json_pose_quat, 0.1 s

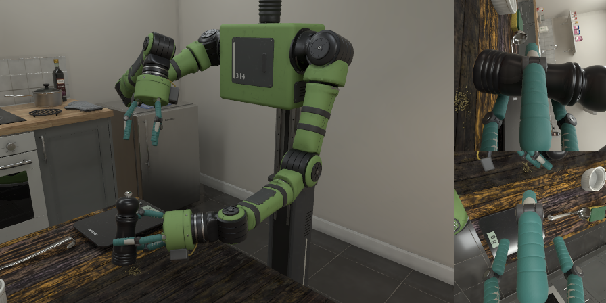R 486 -17 264, 40 22 -89, 83 33 45, 73. L 619 81 100, 73 -67 -8, 27 18 94, 62. Camera 964 725 509, -68 -67 -31, -70 71 0
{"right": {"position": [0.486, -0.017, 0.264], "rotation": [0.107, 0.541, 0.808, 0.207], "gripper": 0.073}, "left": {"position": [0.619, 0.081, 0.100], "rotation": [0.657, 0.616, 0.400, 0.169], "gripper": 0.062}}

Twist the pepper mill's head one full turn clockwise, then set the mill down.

{"right": {"position": [0.479, -0.027, 0.266], "rotation": [0.109, 0.518, 0.824, 0.201]}, "left": {"position": [0.642, 0.098, 0.077], "rotation": [0.643, 0.613, 0.450, 0.087], "gripper": 0.052}}
